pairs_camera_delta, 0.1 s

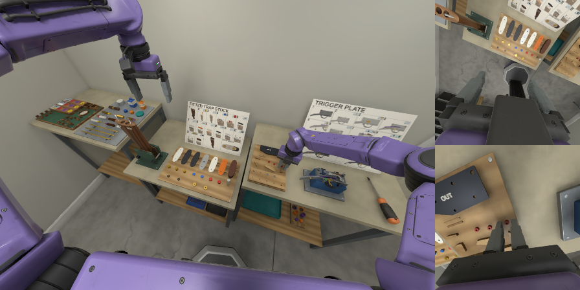R 333 109 749, 0 65 76, 88 36 -31, 18. L -215 -162 492, 0 64 77, 100 7 -6, 94. Base. Camera 1529, 0 -64 -77

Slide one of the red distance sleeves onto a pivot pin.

R: position x=+0 y=+0 z=+0 rotation rx=+0.1 ry=+0.0 rz=+0.0 grip=-18 | L: position x=+0 y=+0 z=+0 | base forward=+0 left=+0 turn_left=+0.0
